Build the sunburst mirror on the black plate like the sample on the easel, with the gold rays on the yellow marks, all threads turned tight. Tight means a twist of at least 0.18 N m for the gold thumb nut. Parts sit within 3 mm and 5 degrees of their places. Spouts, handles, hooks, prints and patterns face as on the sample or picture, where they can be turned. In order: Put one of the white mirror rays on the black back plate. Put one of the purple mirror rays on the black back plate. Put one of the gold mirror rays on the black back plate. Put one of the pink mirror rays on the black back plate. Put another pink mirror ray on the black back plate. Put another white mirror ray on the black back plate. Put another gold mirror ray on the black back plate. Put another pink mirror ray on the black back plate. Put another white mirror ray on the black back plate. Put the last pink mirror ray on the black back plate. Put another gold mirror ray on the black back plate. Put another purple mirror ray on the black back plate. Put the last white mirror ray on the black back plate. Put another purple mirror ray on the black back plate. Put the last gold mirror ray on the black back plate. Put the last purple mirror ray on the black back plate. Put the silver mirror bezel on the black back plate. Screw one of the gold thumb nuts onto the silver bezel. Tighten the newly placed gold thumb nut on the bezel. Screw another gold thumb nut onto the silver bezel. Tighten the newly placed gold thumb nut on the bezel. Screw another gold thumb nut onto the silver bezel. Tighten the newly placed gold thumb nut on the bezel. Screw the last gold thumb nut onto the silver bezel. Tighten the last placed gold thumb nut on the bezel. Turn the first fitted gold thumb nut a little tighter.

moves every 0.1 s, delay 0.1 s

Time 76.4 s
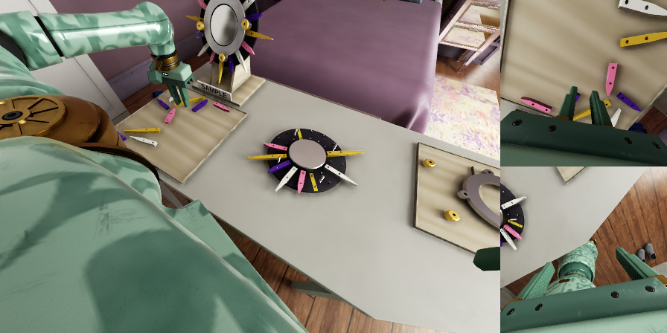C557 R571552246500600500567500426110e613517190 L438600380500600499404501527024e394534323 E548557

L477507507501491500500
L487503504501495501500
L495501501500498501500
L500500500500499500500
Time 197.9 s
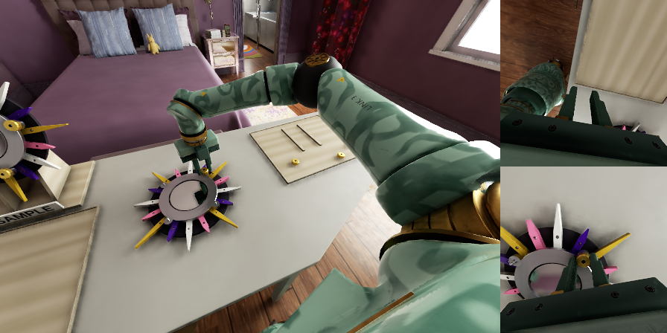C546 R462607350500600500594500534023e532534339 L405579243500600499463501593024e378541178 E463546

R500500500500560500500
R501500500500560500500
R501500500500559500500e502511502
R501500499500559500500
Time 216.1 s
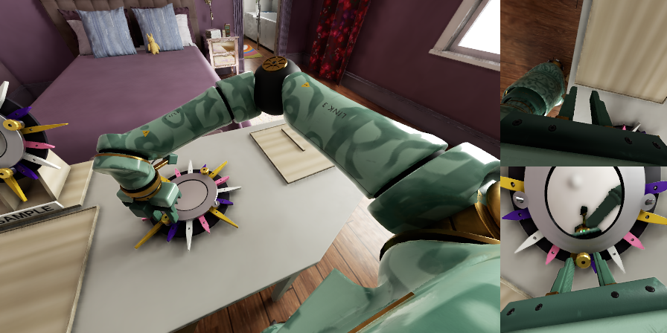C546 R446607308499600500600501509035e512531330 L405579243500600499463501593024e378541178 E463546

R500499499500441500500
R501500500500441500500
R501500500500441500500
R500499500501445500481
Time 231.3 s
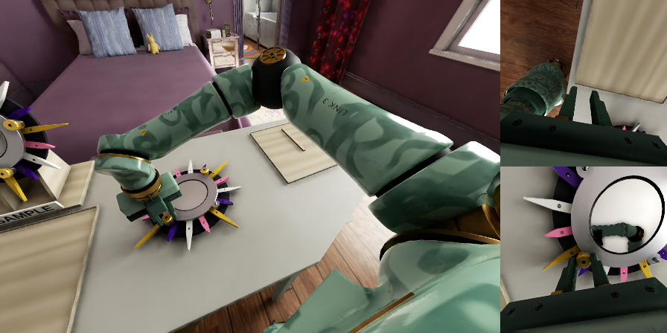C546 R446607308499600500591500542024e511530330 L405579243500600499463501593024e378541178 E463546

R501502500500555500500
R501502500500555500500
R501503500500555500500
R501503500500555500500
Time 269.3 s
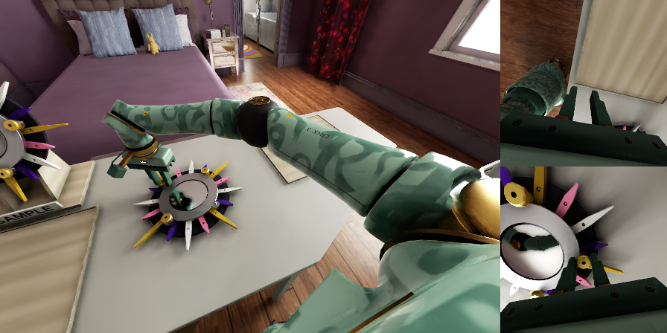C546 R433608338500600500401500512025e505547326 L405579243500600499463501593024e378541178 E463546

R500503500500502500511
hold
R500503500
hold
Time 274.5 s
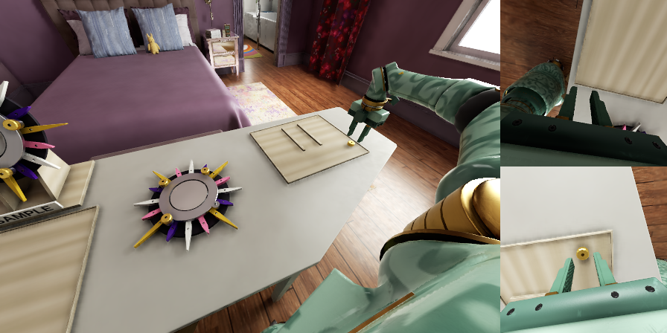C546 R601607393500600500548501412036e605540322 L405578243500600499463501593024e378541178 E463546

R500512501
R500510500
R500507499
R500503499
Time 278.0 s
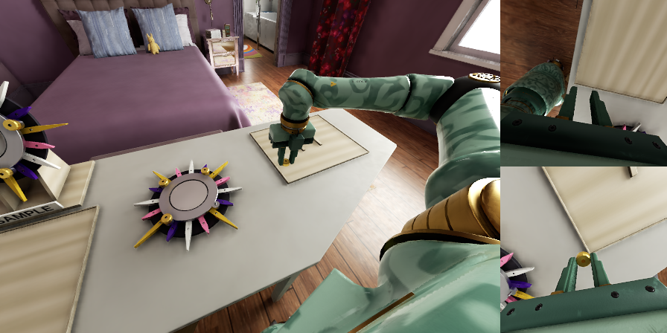C546 R521597347501600501596499527024e589537333 L405579243500600499463501593024e378541178 E463546

R444500466499474501500
R444500466499474501500
R444501467499475500500
R447503468499475500500
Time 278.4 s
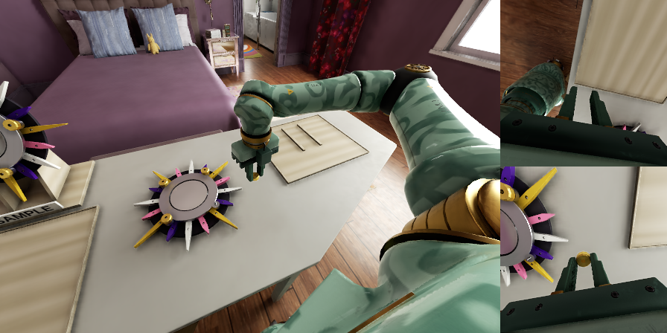C546 R497597332500600500579500562024e565537341 L405579243500600499463501593024e378541178 E463546

R451506471500475501500
R461508476500477501500
R472508483499480501500
R484507490499487501500
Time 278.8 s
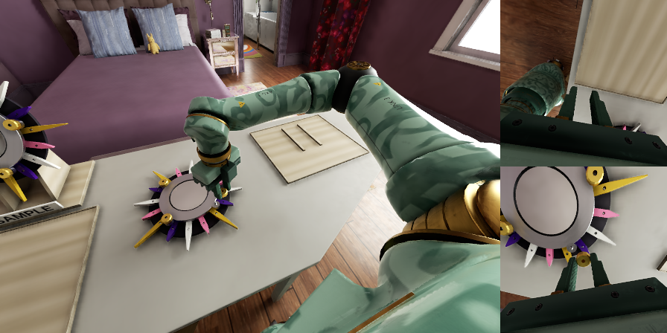C546 R478600321501600500552499585024e546537342 L405579243500600499463501593024e378541178 E463546

R493504495500494501500
R498502498500498500500
hold
hold
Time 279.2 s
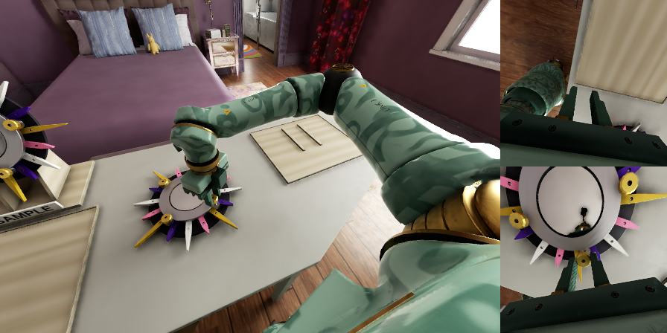C546 R475601319500600500544500590024e543538342 L405579243500600499463501593024e378541178 E463546

hold
hold
hold
R501499499
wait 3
R501500501
R501502502
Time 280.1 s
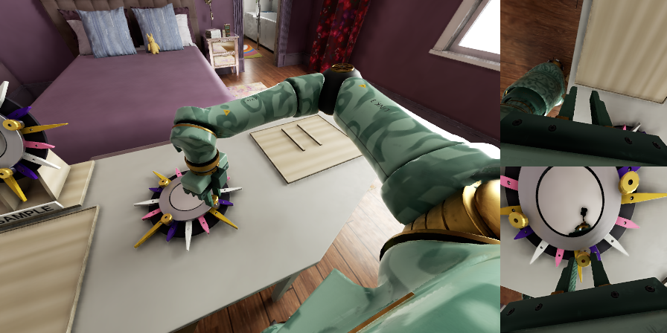C546 R475601319500600500544500590024e544538342 L405579243500600499463501593024e378541178 E463546

R501503502
R501503501
R501504500
R501505500
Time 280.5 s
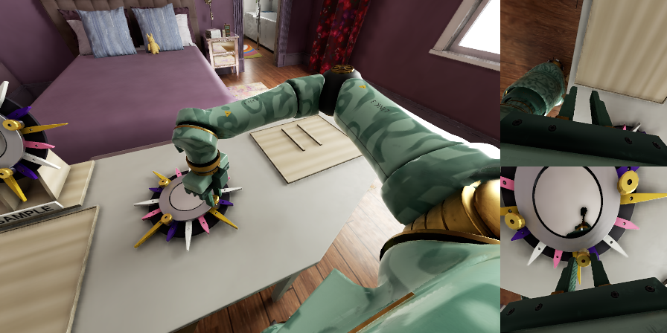C546 R476603320500600500544500590024e544539342 L405579243500600499463501593024e378541178 E463546

R500505500
R500505500
R500504499
R500503499
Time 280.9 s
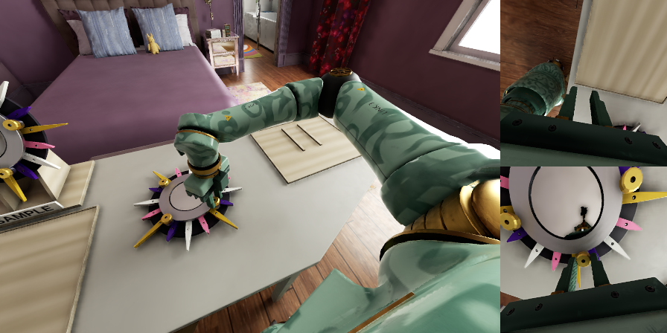C546 R476605320500600500544500590024e544540342 L405579243500600499463501593024e378541178 E463546

R500502500
hold
hold
R500501499500525500500
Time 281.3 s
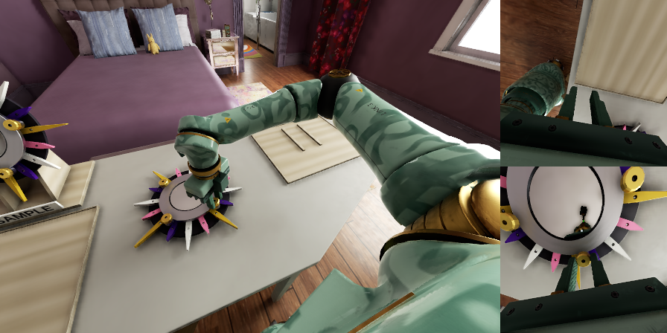C546 R475606320500600500544500590024e544540342 L405579243500600499463501593024e378541178 E463546

R500501499500550500500
R500501499500558501500
R500501499500559501500
R500501500500560500500
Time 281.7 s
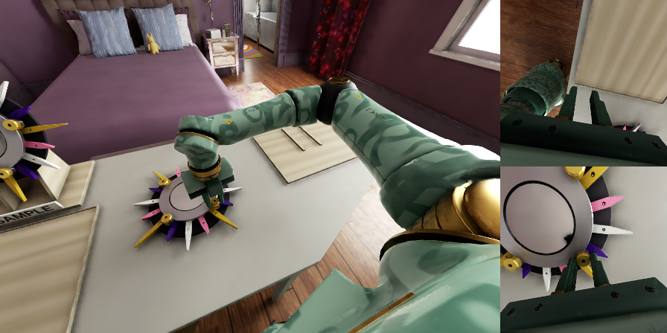C546 R475606320500600500595500530024e544545341 L405579243500600499463501593024e378541178 E463546

R500501500500560500500
R500501500500560501500
R500501500500560501500
R500501500500560500500
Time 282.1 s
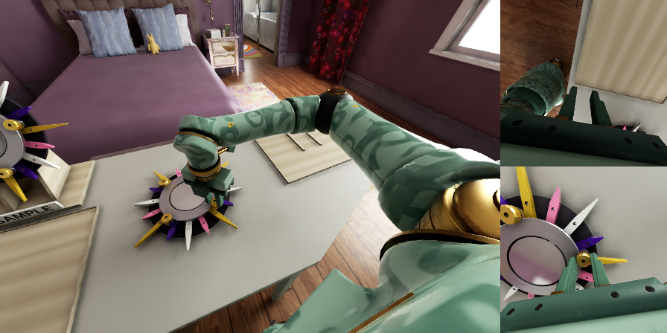C546 R475606320500600500583500444024e545551341 L405579243500600499463501593024e378541178 E463546

R500501500500560500500e500520497
R500501500500560500500
R500501500500560500500
R500501500501560500500
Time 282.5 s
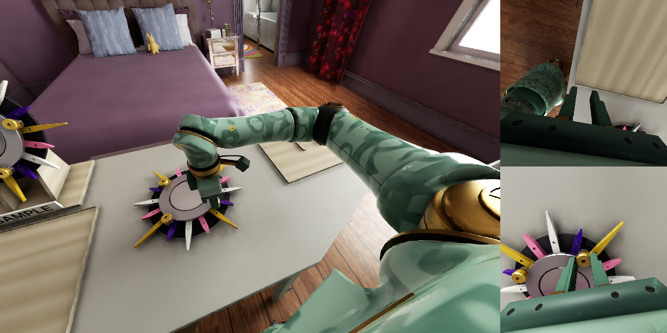C546 R475606320500600500508500400024e545558339 L405578243500600499463501593024e378541178 E463546

R500501500500560500500e500506498
R500501500500560500500e501502499
R500501500501559500500e500501499
R501501500500559500500e500501500
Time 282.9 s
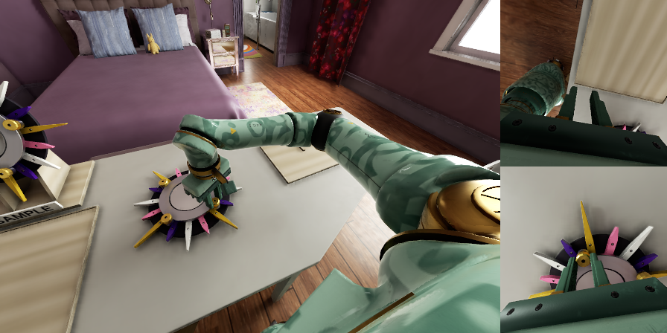C546 R475606320500600500427500432024e545560339 L405579243500600499463501593024e378541178 E463546

R501501500500560500500e500500500
R501501500500560500500e500501500
R500501499500559500500e500502499
R500501499500559500500e500501500
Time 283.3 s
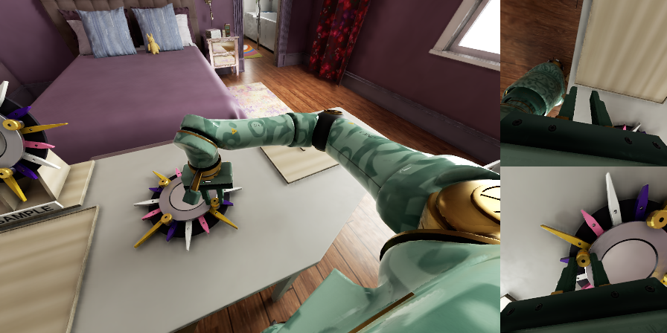C546 R475606320500600500401500515024e545560339 L405578243500600499463501593024e378541178 E463546

R500501499500560500500e500500500
R500501499500560500500e500500500
R500501499500559500500e501502499
R500501499500559500500e500506498
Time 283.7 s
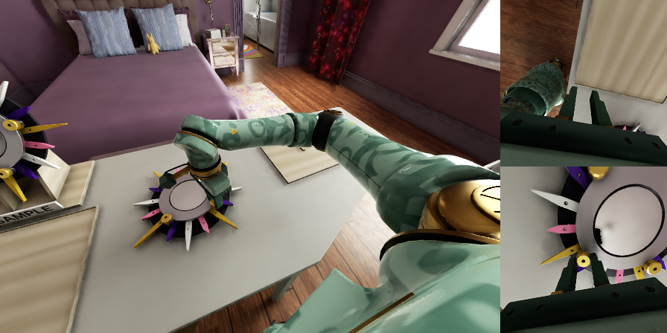C546 R476606320500600500450500586024e545560339 L405579243500600499463501593024e378541178 E463546

R500501499500559500500
R500501499500558501500
R499501499500555501500e497526490
R500501499500536500500e497525490
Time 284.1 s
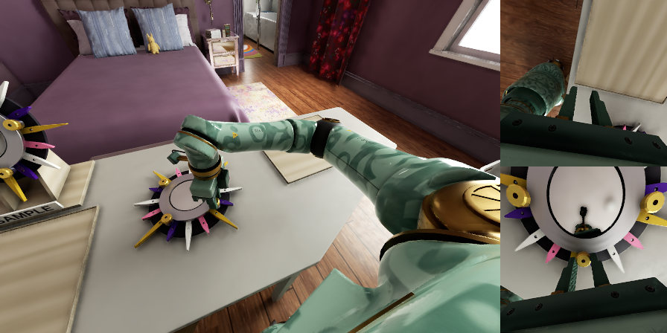C546 R476606320500600500533500594024e544567336 L405579243500600499463501593024e378541178 E463546

R500501500500514501500
hold
hold
R500501500500500500510
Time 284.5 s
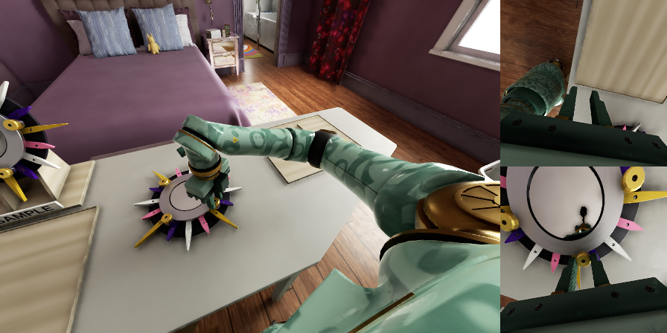C546 R476606320500600500544500590024e544570335 L405579243500600499463501593024e378541178 E463546

hold
hold
hold
R500499499500497500500
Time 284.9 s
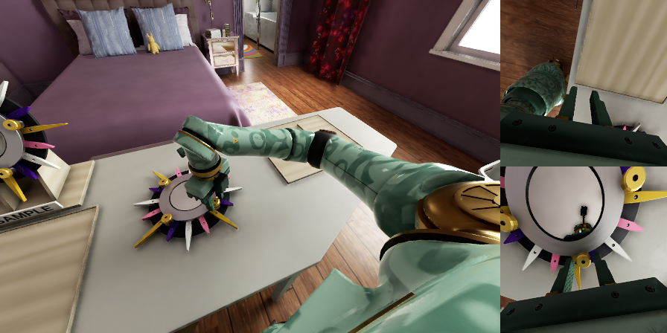C546 R476607320500600500544500590034e544571335 L405579243500600499463501593024e378541178 E463546

R500499499500477500500
R500499500500454500500
R500499500500443500500e503478509
R500500500500441500500
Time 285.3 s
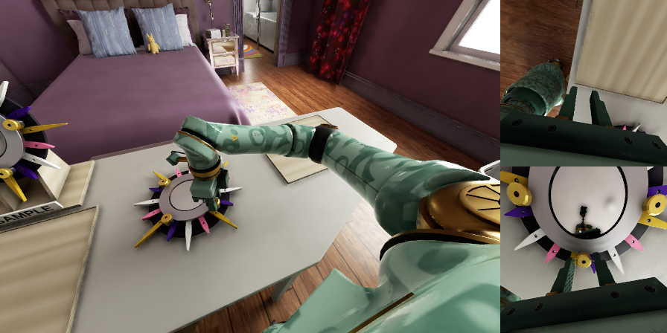C546 R476607320500600500488500599034e544565337 L405579243500600499463501593024e378541178 E463546

R500500500500441500500
R501499500500441500500
R501499500500441500500
R500499499500441500500
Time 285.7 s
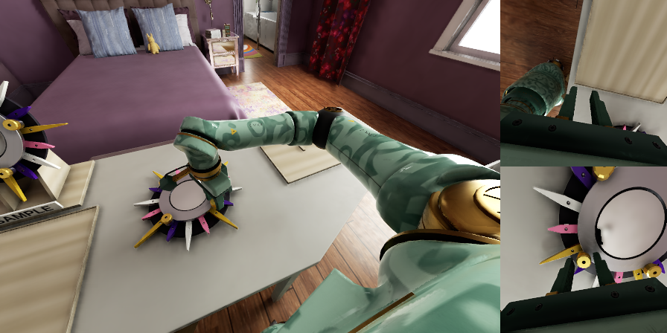C546 R476607320500600500415500553034e545557340 L405578243500600499463501593024e378541178 E463546

R500499499500442500500
R500499500500442500500
R500499500500441500500
R500499500500441500500
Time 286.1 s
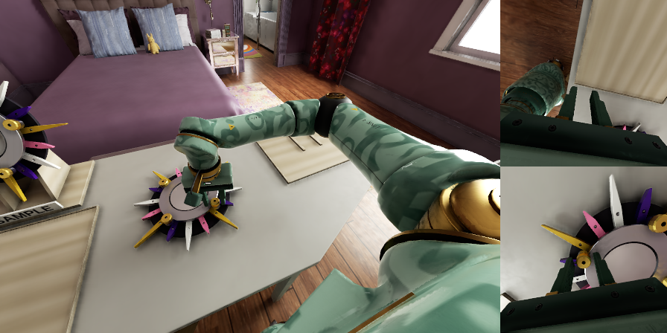C546 R475607320500600500406500467034e545550341 L405578243500600499463501593024e378541178 E463546

R500499500500441500500
R501499500500441500500
R501500500500441500500
R500500500500441500500
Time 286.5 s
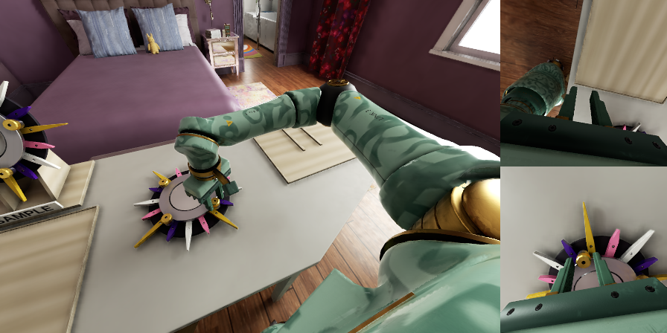C546 R476607320500600500467500406034e544543342 L405578243500600499463501593024e378541178 E463546

R500499500500441500500
R501499499500441500500
R501499499499441500500
R500499500500441500500
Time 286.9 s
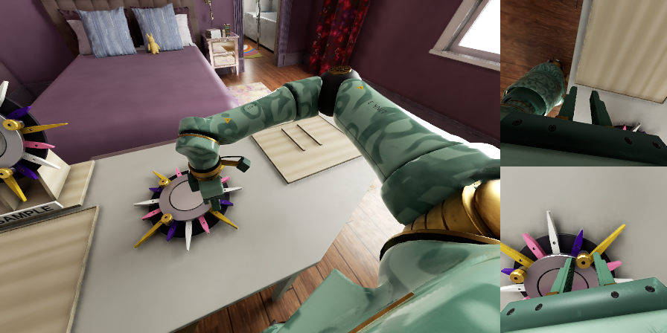C546 R476606320500600500553500415034e543537342 L405578243500600499463501593024e378541178 E463546

R500499500500441500500
R500500499500441500500
R500500500500441500500
R501499500500441500500
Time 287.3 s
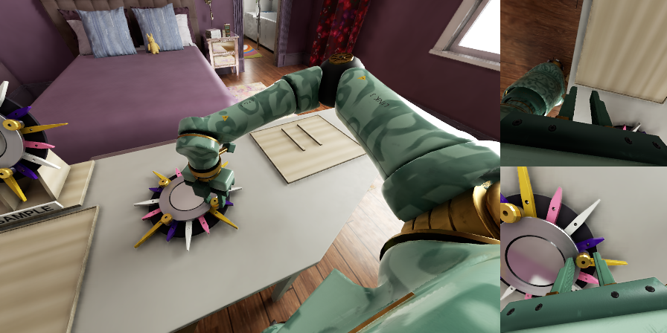C546 R475607320500600500599500489034e542532341 L405579243500600499463501593024e378541178 E463546

R501499500500441500500
R500499499500441500500
R500499499500441500500
R500500500500444499483
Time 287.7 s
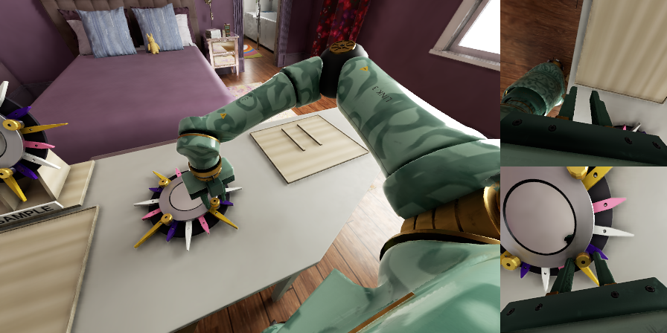C546 R475606320499600500571500571034e541528341 L405579243500600499463501593024e378541178 E463546

R500500500500463500500
R501499500500486500500
hold
R501499500500503500500
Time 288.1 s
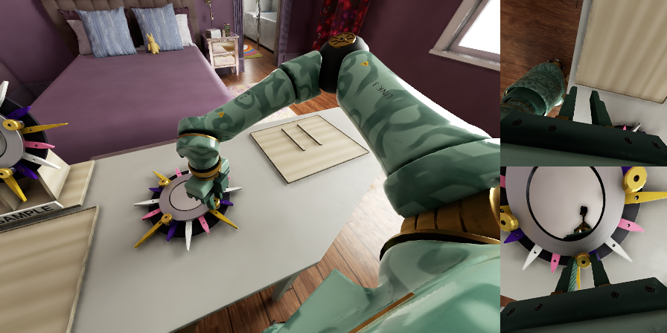C546 R475606320500600500544500590025e540526340 L405579243500600499463501593024e378541178 E463546

R500499500500523500490
R500499500500546500500
R500499500500557500500
R501499500500559500500
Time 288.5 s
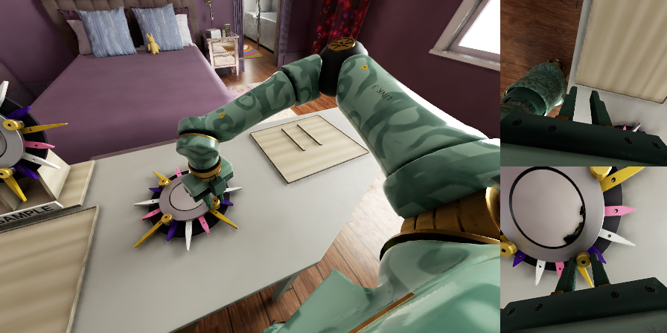C546 R475607320500600500586500552025e541529341 L405578243500600499463501593024e378541178 E463546

R501499500500559500500
R501499500500559500500
R501499500500559500500
R501499500500560500500
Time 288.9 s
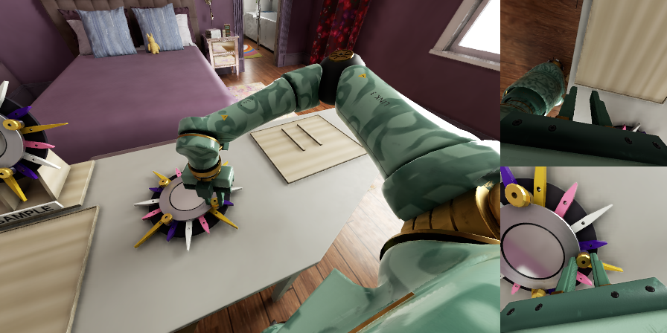C546 R475607320500600500594500466025e542533341 L405578243500600499463501593024e378541178 E463546

R501499500500560500500
R501499500500559500500
R501499500500559500500
R501499500500559500500
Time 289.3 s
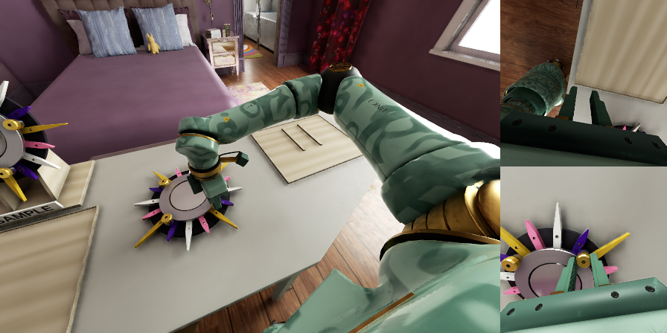C546 R475607320500600500532500405025e543539342 L405579243500600499463501593024e378541178 E463546

R501499500500559500500
R501499500500559500500
R501499499500559500500
R501499499500559500500
